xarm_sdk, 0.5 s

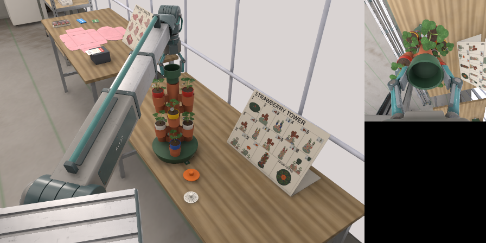R 729 -335 1134, 0 -1 -100, 9 -100 0, 70. Base. Camera -430 -174 1729, 79 -14 -59, -18 -98 -2
arm.set_servo_cartesian([728.9, -335.0, 1133.8, 179.7, 0.3, 5.2])
arm.set_gripper_position(619)
base.move(0.0, 0.0, 0.0)

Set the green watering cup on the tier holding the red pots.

arm.set_servo_cartesian([729.5, -334.6, 1128.9, 179.7, 0.2, 5.3])
arm.set_gripper_position(797)
base.move(0.1, 0.0, 0.0)
